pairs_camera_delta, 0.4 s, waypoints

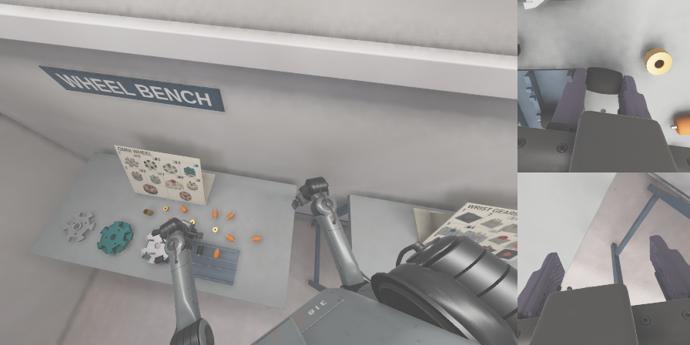R 217 142 845, 0 42 91, 88 -43 20, 94. L -337 307 859, 0 42 91, 38 -84 39, 37. Base. Camera 1809, 0 -42 -91

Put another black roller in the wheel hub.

R: position x=+0 y=+0 z=+0 | L: position x=-70 y=+15 z=-83 rotation rx=+0.1 ry=-3.7 rz=-8.7 grip=-13 | base forward=+0 left=+0 turn_left=+0.0
